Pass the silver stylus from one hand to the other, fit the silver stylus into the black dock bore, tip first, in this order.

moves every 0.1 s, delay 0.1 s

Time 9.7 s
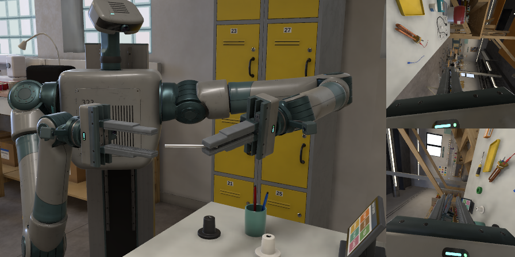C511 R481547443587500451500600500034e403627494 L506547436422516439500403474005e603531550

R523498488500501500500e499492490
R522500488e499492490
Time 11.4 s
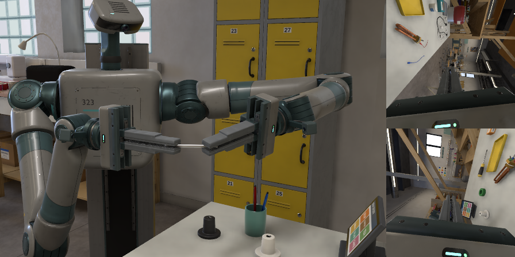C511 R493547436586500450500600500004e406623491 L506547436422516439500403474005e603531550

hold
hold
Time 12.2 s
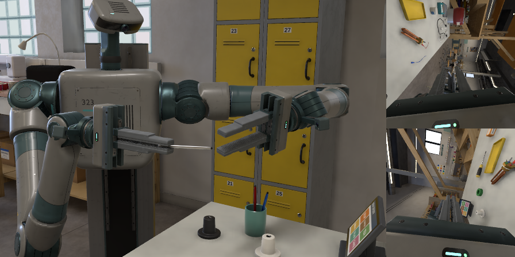C511 R489547438588504452493600496004e401622487 L515545441422516439501403475030e604542559

R511507516490489519500 L537489536
R511507516490489519500 L531489534
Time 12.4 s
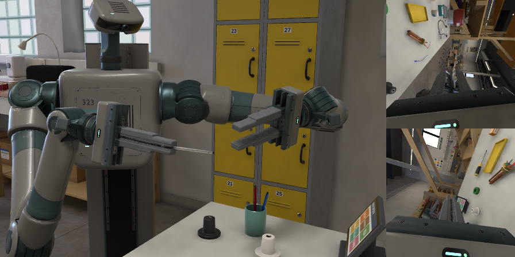C511 R491549441590511457483598490004e398618482 L523544447423516439501403474030e603555565

R510507516490490519500 L522492526
R510507516490490519500 L512495515
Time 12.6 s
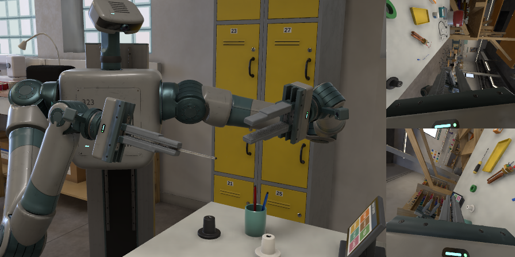C511 R494550443590519462473595483004e396613477 L529542453423516438501403474030e601563570

R510508516490490519500
R510508516490489519500 L499498502
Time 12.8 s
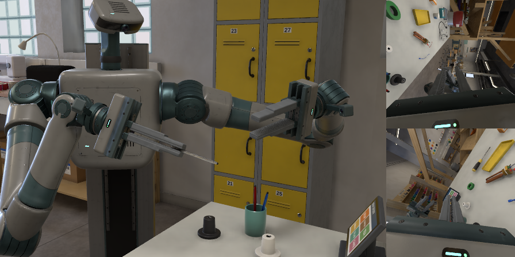C511 R496552446590527466464590475004e395608472 L532541456423516438501403474030e600567573

R510507516490489518500
R510507515491490519500
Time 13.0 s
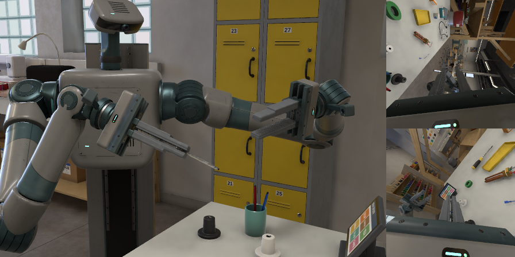C511 R498553449588535469455583467004e395602467 L532541456423516439501403474030e600567573

R510507516491490519500
R509507515490490519500
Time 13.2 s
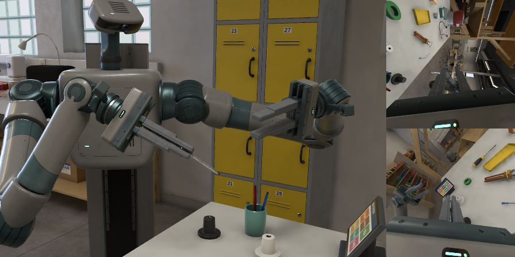C511 R500555451586543473449575459004e395596464 L532541456423516439500403474030e600567573

R508507515490489518500
R508507515490489518500
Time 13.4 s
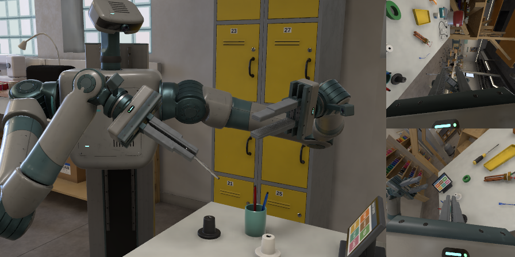C511 R501556454582552475443566452004e397589460 L532541456423516439501403474030e600567573

R508506515490490519500e511457485
R508506515490490519500e507447483
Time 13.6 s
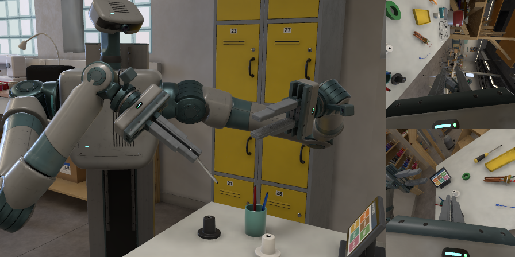C511 R503558456577559477440557444004e399583458 L532541456423516439500403474030e600567573

R508506515490490519500e504442483
R507506514491490519500e504442486
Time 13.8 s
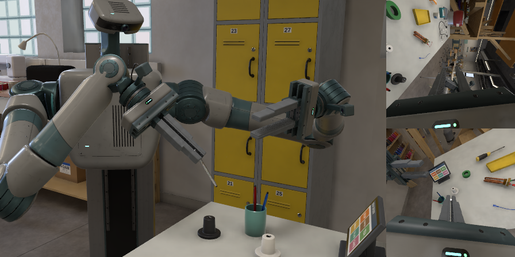C511 R505559459571566477437545437004e401574455 L532541456422516439500403474030e600567573

R507506513491490518500e509441491
R507505513491490518500e513440495
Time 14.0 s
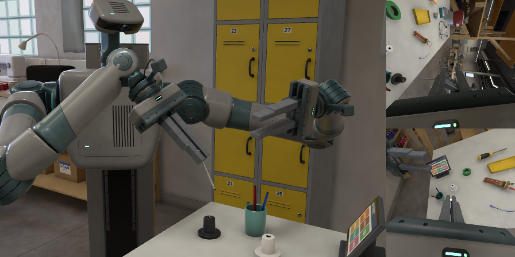C511 R506560461564573477437534430004e401564452 L532541456423516439500403474030e600567573

R507506514490490518500e516443499
R507506514491490518500e518447502 Le500498499
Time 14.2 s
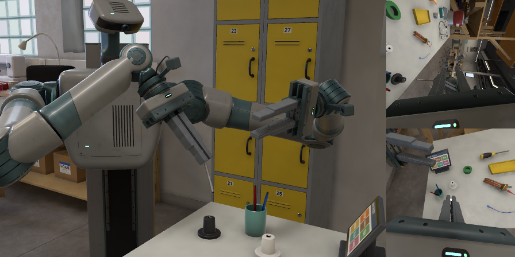C511 R508562463557578476438523425004e403553451 L532541456422516439500403474030e600567573

R505509511492491515500e516460504
R504515508495494511500e513478504
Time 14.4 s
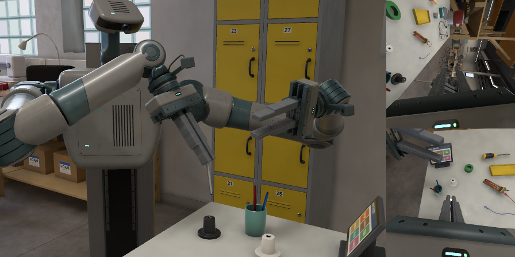C511 R509563466550583474441511420004e406543451 L532541456422516439500403474030e600566573

R502519505497496507500e510498503 L499498501
R500522503498498503500e504508501
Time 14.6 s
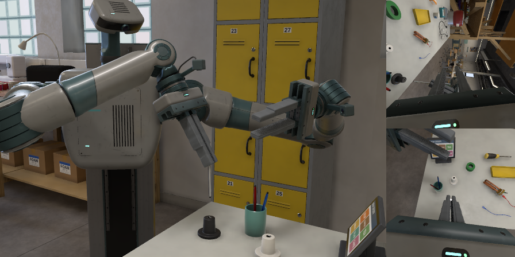C511 R510565467544586473444503417004e409538452 L532541457422516439501403474030e600567573

R499519502e501512500
R499511502
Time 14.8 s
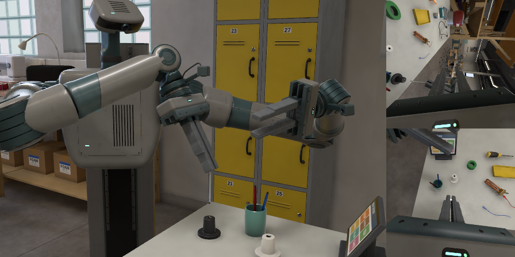C511 R511569468542587473445501416004e410539452 L532541456422516439500403474030e600566573

R499504501500500500500
hold
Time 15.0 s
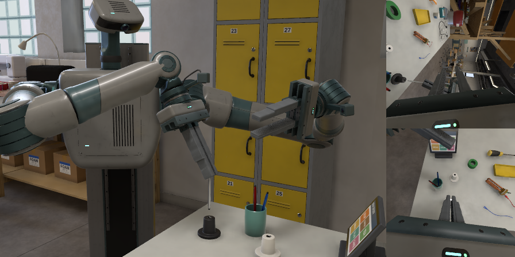C511 R511572468542586473445500416004e409541452 L532541456422516439500403474030e600566573

hold
hold
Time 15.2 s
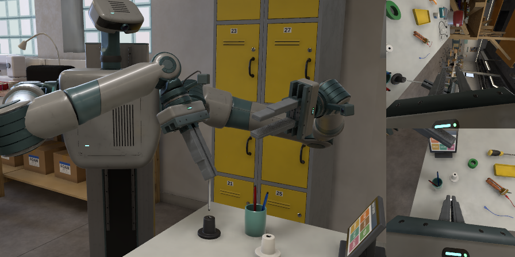C511 R511573468542587473445500416004e409541452 L532541457422516439500403474030e600567573

R499503501500500499500
R499507501
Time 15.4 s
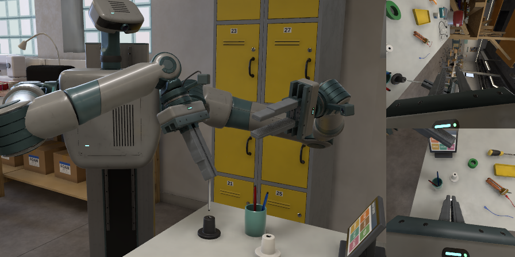C511 R511573468542587473445500416004e409541452 L532541457422516439500403474030e600567573

R499511501500500499500
R499511501500500499500
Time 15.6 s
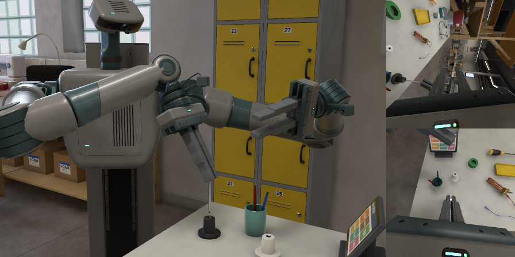C511 R511574468543586473445501416004e409542452 L532541457422516439500403474030e600567573

R498510501
R498510501
